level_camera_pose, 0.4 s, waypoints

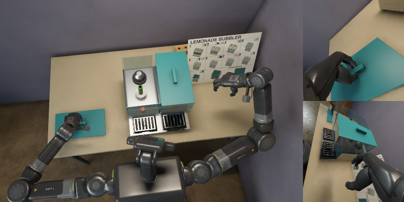R 358 1041 458, 6 100 -3, -88 7 47, 62, tips 15 8 125, 24 85 126, 7 85 125, -10 40 66, -22 39 59. L -409 1312 374, 0 100 0, 12 0 -99, 13, tips 15 -33 124, 24 -61 125, 6 -61 125, -10 -40 62, -21 -40 56. Base. Camera 1343, 1 93 36, 100 -1 0
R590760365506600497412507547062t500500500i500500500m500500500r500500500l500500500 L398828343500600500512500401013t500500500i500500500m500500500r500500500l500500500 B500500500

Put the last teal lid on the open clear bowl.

L398822344500600500512500401000t502483494i498510497m500509497r500500496l500500497
